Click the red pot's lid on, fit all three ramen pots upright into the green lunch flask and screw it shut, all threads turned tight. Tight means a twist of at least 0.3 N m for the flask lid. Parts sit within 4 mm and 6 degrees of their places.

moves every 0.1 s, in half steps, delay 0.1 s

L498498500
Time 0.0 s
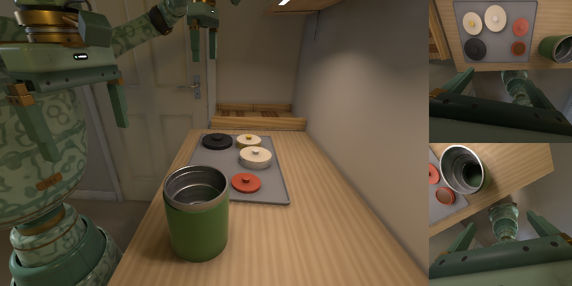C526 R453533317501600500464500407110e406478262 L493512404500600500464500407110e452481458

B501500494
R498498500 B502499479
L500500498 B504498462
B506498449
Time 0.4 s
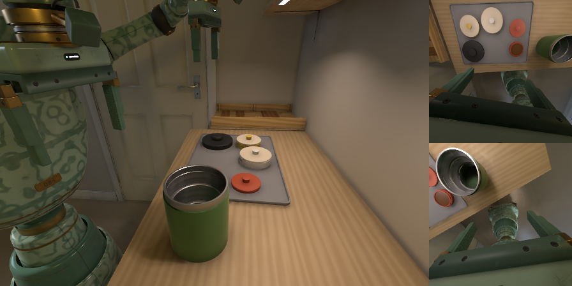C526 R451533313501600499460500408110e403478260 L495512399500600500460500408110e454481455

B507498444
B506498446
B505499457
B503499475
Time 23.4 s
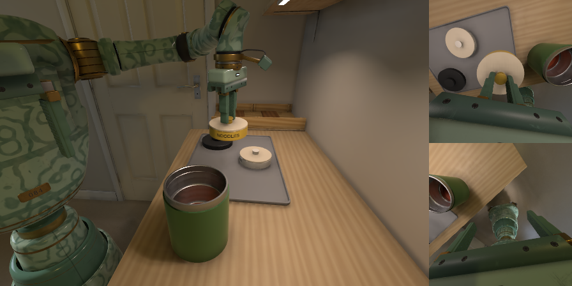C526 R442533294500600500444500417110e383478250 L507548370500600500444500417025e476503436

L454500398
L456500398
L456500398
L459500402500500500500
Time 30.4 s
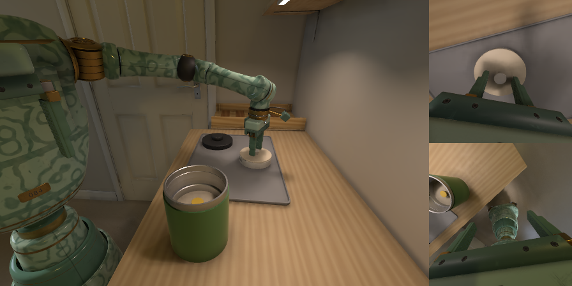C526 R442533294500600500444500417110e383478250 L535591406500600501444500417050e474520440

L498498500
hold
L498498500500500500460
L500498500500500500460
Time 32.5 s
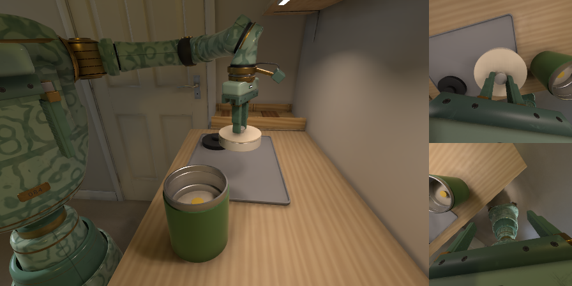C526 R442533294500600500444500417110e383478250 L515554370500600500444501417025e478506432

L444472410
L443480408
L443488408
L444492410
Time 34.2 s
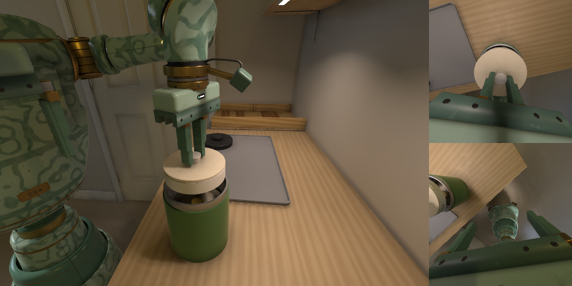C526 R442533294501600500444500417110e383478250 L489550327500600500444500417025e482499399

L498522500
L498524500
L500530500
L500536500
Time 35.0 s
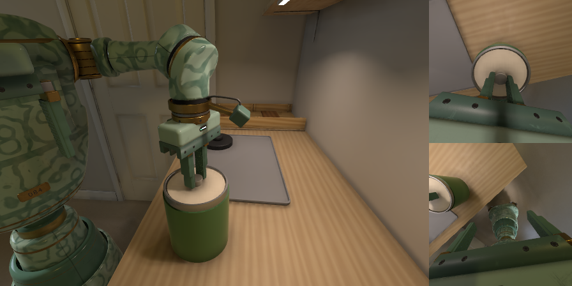C526 R442533294500600500444500417110e383478250 L489564327500600500444500417025e483507399

L498508500
hold
hold
L500500500500500500540
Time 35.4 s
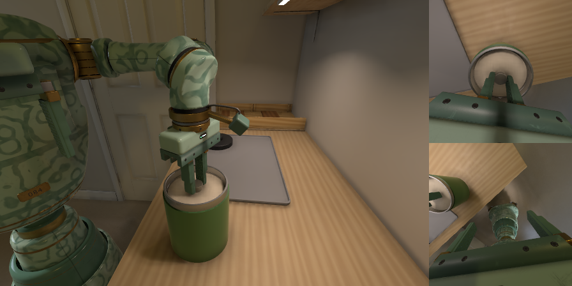C526 R442533294501600500444500417110e383478250 L489566327500600500444500417025e483508399

L500500500500500500540
L498500500500500500524
hold
hold
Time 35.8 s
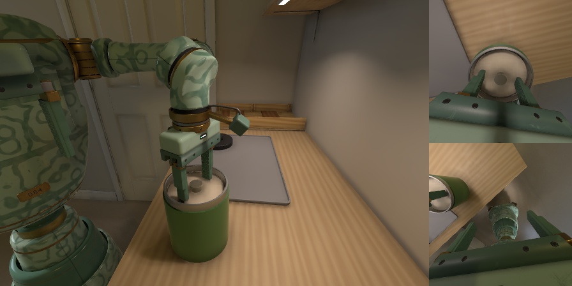C526 R442533294500600500444500417110e383478250 L489566327500600500444500417065e483509399

hold
hold
hold
L500490500
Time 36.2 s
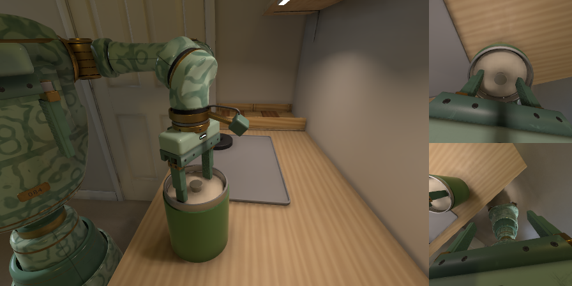C526 R442533294500600500444500417110e383478250 L489566327500600500444500417070e483509399

L500474500
L499452504500498500500
L499430508500492500500
L502418524500488500500
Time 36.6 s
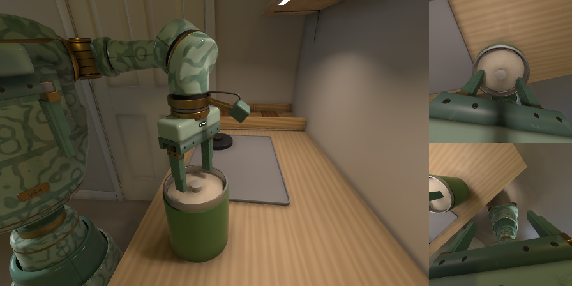C526 R442533294500600500444500417110e383478250 L489559328500600500445500417070e483505399

L502420548500486500500
L507436574500484500500
L511460596500484502500
L512486605502484502500
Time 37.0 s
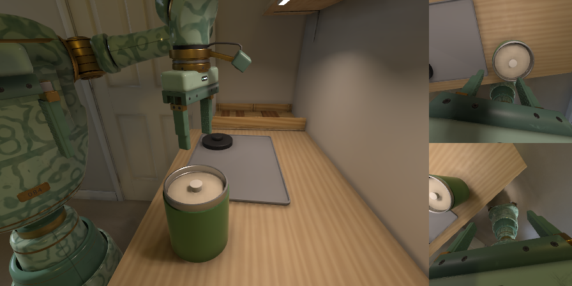C526 R442533294501600500444500417110e383478250 L490544340501600499455500411070e482495409

L510504606502484502500
L510516606500484502500
L512526605500484500500
L512532605502482500500
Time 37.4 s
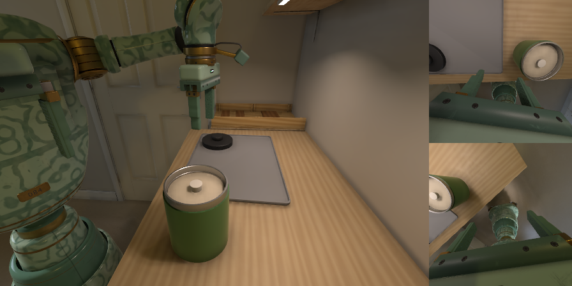C526 R442533294501600500444500417110e383478250 L493545362500600499466499406070e478497430

L510538604502482502500
L511540600502484502500
L511542600502484500500
L511544598500484500500
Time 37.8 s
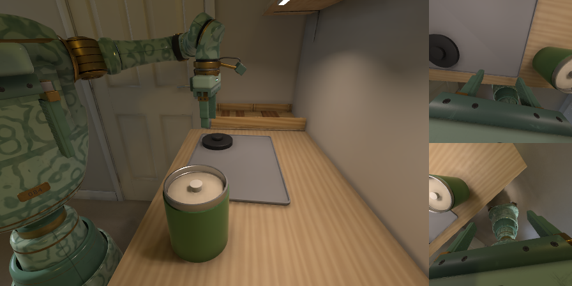C526 R442533294501600500444500417110e383478250 L495553384500600500478500403070e469503449

L511546596500484500500
L511546596502484500500
L511548596502484500500
L510550594500484500500
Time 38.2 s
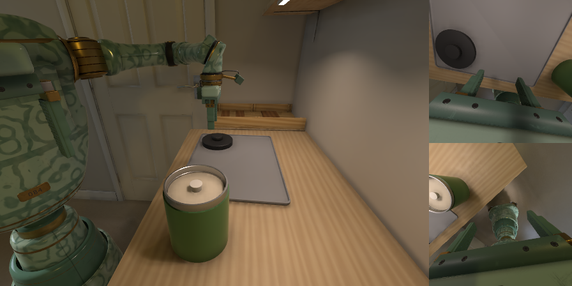C526 R442533294501600500444500417110e383478250 L497563406500600500490500401070e457509463

L510552594500484500500
L510552594502484500500
L510552592502484500500e456512528
L509550586500484498500e463514523
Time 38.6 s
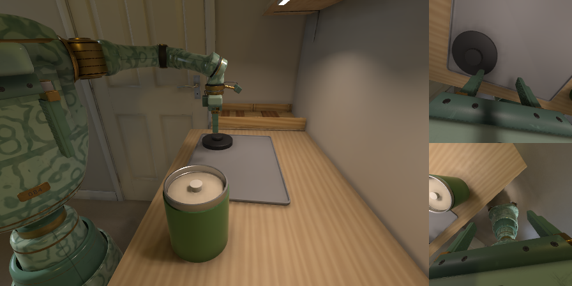C526 R442533294501600500444500417110e383478250 L499575426499600500502500400070e446511471

L509544578500486498500e471510517
L507534562500490498500e482502511
L503524542500492500500e489500508
L502514526e495502505
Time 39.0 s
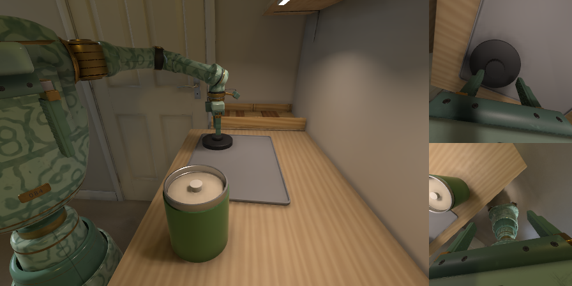C526 R442533294501600500444500417110e383478250 L501584441500600499511499401070e439513475

L502504510502498500500
L500500502
hold
hold
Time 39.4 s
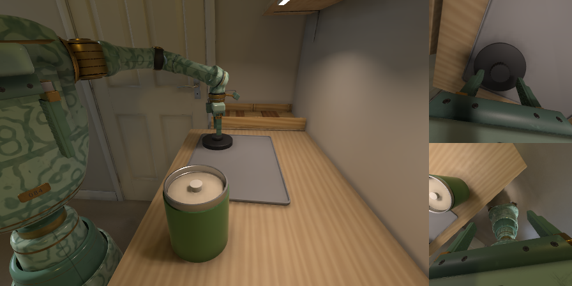C526 R442533294500600500444500417110e383478250 L501585444500600500513500401070e439513475

L498516500
L498532500
L498536502
L498532502
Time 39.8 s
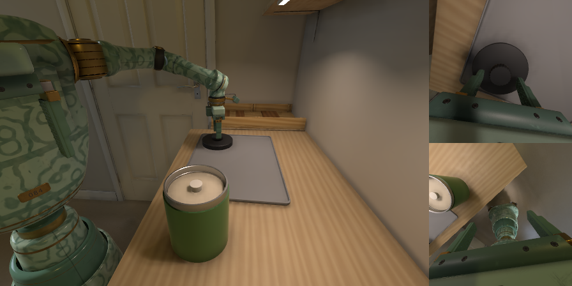C526 R442533294501600500444500417110e383478250 L501590444500600500513500401070e440513475

L500518500
hold
hold
hold
L498498500500500500460
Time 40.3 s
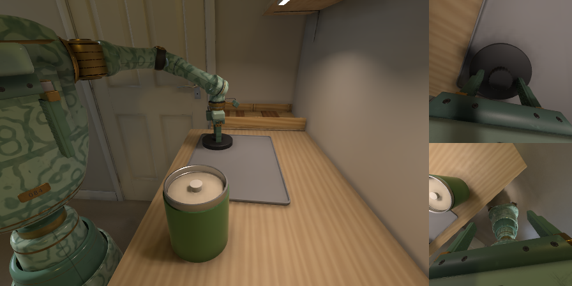C526 R442533294501600500444500417110e383478250 L501593444500600500512500401070e441513474

L498500500500500500460
L500500500500500500460
L500500500500500500490
L500492500500500500490
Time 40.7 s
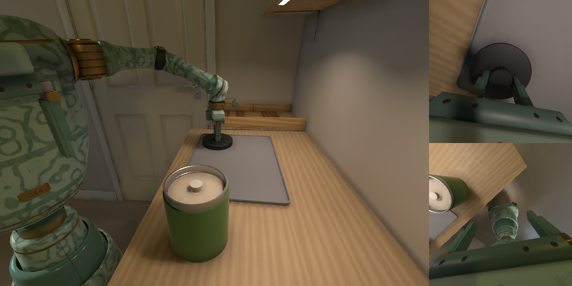C526 R442533294501600500444500417110e383478250 L501593444500600500512500401048e441513474

L500476500500500500490
L498460488500498500500
L494448467500494500500
L492442443500490500500
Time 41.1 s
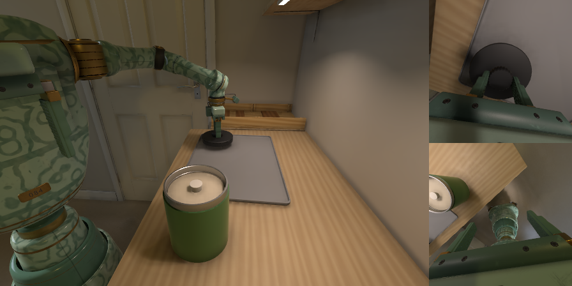C526 R442533294500600500444500417110e383478250 L501587442500600500514500401048e440513475

L491442424500486500500
L489444415500486500500
L489446411498486500500
L489448411498486502500
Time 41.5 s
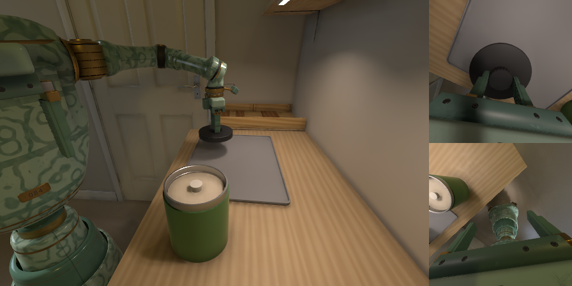C526 R442533294500600500444500417110e383478250 L499575426501600501524500403048e444511473

L488452409500486502500
L488454407500486500500
L488456405500486500500
L488458405498486500500e558484449
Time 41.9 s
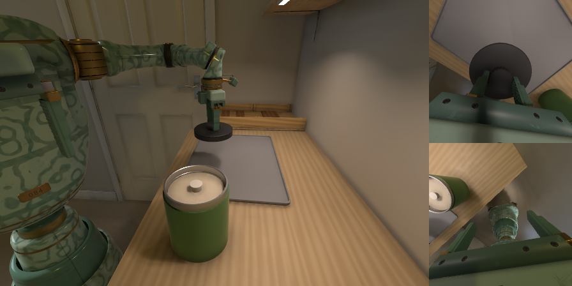C526 R442533294500600500444500417110e383478250 L497565405500600500534500406048e454510466

L488460405498486500500
L489462404500484500500
L489468404500486500500
L489470402498486500500
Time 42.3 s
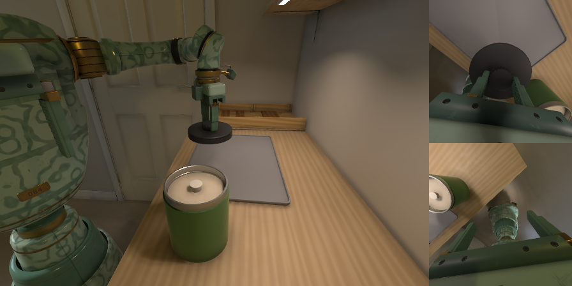C526 R442533294500600500444500417110e383478250 L495557384500600501545501410048e467506453

L487472401498486500500e543472421
L487476401500486500500e538468416
L487480399500486500500
L487486399498486500500
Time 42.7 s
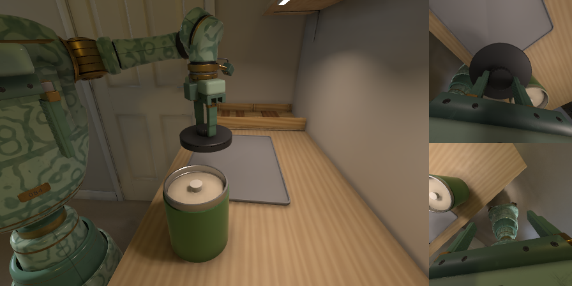C526 R442533294500600500444500417110e383478250 L493552362500600501554501416048e477501435

L488492398498486498500
L489496404498486498500
L489502415498488500500
L490504433498490500500
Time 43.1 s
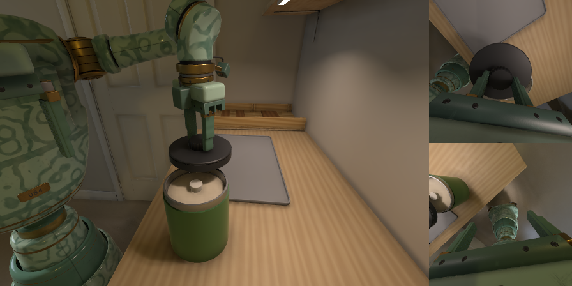C526 R442533294500600500444500417110e383478250 L490551339499600500563501423048e482496410

L494504454
L498504476498498498500
L498502490
L500498498500498500500
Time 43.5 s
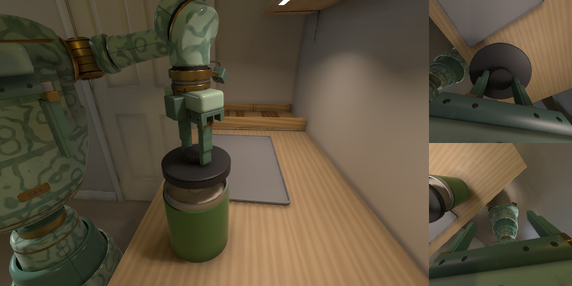C526 R442533294500600500444500417110e383478250 L490552332500600500565500424048e482496404

L500498502
hold
hold
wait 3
L496502490
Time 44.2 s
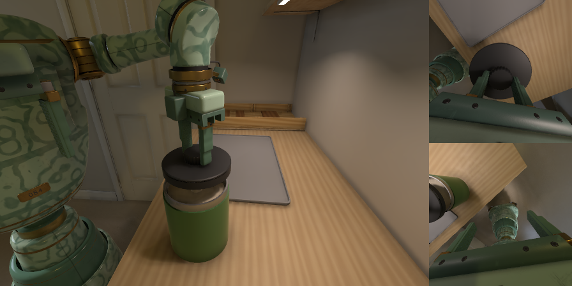C526 R442533294500600500444500417110e383478250 L490552332500600500566500425048e482496404

L495504481
L496502476
L497502480
L498508488
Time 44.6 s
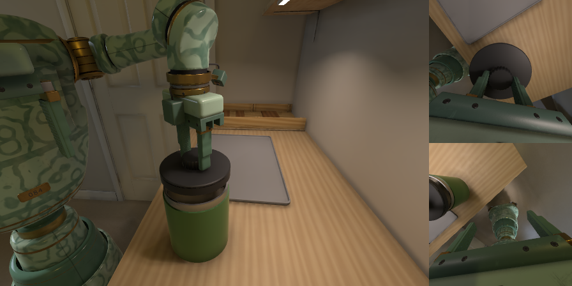C526 R442533294500600500444500417110e383478250 L489553329500600500566500425048e482496400

L499514496
L498518500
L498520502
L498520502
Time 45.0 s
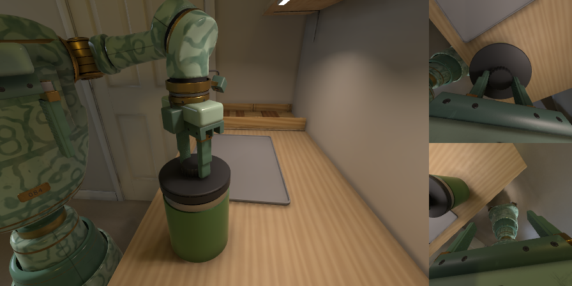C526 R442533294501600500444500417110e383478250 L489556327500600500566500425048e482498399

L498516500500504500500
L498508500500522500500
L498506502500546500500
L498506502500576500500
